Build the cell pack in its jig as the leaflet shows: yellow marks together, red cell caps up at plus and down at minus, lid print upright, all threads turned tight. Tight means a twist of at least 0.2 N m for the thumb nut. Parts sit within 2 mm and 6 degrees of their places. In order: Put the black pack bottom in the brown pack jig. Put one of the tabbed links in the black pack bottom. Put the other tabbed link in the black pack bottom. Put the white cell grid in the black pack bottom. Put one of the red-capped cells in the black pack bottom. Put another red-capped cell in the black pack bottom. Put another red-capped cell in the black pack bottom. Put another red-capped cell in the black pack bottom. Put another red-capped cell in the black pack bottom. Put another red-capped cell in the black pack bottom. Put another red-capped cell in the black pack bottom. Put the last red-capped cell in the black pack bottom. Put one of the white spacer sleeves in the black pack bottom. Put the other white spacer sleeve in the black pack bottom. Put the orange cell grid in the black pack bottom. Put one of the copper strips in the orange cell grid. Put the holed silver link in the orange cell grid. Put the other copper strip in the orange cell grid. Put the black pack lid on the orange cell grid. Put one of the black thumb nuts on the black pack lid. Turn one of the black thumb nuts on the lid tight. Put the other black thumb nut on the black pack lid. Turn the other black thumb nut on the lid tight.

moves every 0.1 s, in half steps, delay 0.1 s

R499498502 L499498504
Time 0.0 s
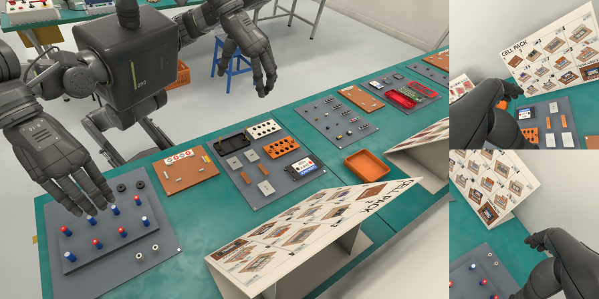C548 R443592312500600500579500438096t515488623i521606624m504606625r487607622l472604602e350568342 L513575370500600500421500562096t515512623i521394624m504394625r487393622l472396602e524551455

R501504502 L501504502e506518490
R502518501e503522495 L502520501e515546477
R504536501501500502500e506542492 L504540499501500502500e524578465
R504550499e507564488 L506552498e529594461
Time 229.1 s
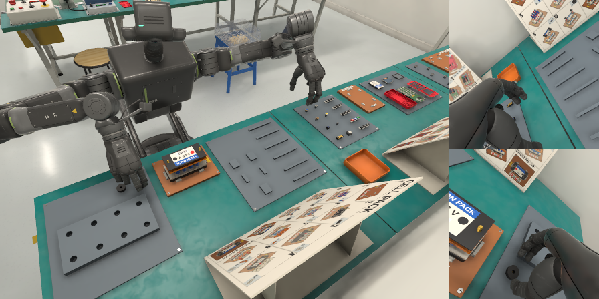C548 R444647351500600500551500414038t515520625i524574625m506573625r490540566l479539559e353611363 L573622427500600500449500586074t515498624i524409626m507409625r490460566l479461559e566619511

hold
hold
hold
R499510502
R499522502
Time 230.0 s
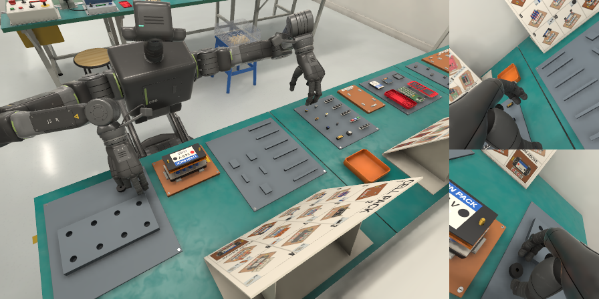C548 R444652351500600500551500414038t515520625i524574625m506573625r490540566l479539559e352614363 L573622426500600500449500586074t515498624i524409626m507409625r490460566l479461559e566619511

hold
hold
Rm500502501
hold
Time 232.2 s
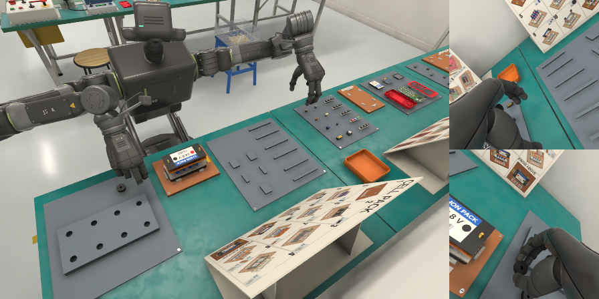C548 R447640353500600500556500417018t515531624i523563625m506564625r490540560l479540554e355607363 L573621426500600500449500586074t515498624i524409626m507409625r490460566l479461559e566619511

R564462539500460500500
R567476540499460498500
R565486541499460498500t500512496m500493497r499501499l500501499
R564490539499460498500e549488489
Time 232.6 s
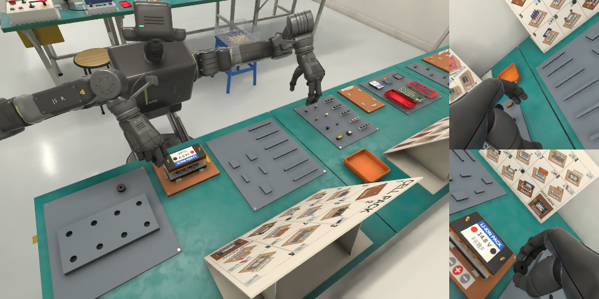C548 R461631361500600500578500437018t515531624i523563625m506564625r490541557l478541552e368603359 L573622426500600500449500586074t515498624i524409626m507409625r490460566l479461559e566619511

R564494539499460498500t500511497m500494498r500501499l500501499e553490490
R564498539499460498500t501512497r500501499
R564502539499460498500t501511497
R559506536501462498500i500495499r500501499
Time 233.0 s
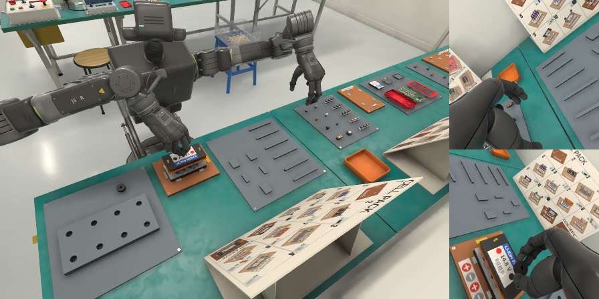C548 R475631369500600499592500461018t515531624i523563625m506564625r490542556l478542551e380602357 L573621426500600500449500586074t515498624i524409626m507409625r490460566l479461559e566619511

R552508532501466498500
R542510526499474498500
R532510520499480498500
R518508514500488500500
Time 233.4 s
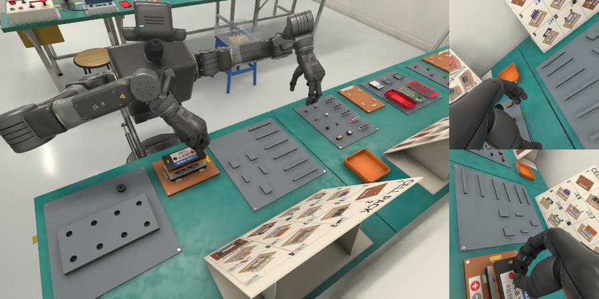C548 R484632374501600500598499481018t515530624i524563625m506564625r490543556l478542551e387603356 L573622426500600500449500586074t515498624i524409626m507409625r490460566l479461559e566619511

R506504507
hold
R498498501499500498500
hold
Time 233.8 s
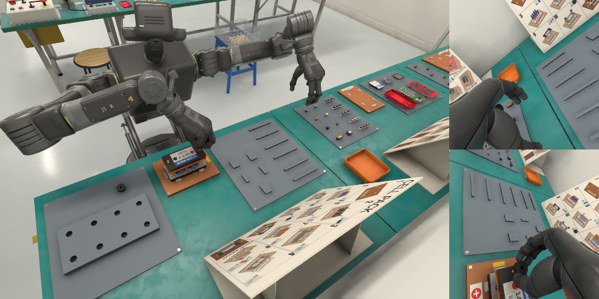C548 R487634376501600500599499486018t515530624i524563625m506564625r490543556l478542551e390604355 L573622426500600500449500586074t515498624i524409626m507409625r490460566l479461559e566619511

hold
R494500502
R493504504499500498500
R495504503
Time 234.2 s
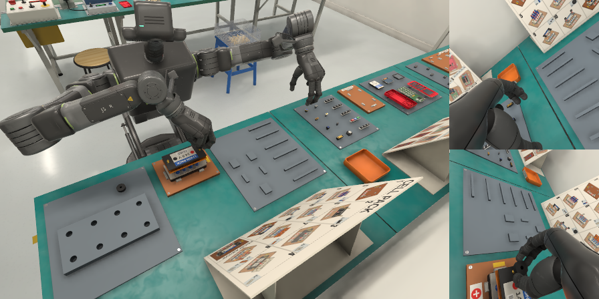C548 R487634376501600500599498486018t515530624i524563625m506564625r490543556l478542551e389605355 L573622426500600500449500586074t515498624i524409626m507409625r490460566l479461559e566619511

R496504501
R498504501
R498506501
R498506501
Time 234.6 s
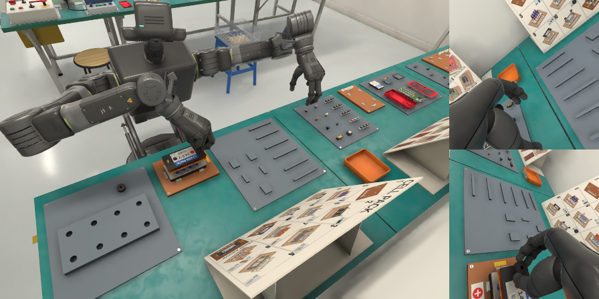C548 R487636376502600499599498486018t515530624i524563625m506564625r490543556l478542551e389606355 L573622426500600500449500586074t515498624i524409626m507409625r490460566l479461559e566619511

R496506501
hold
hold
hold
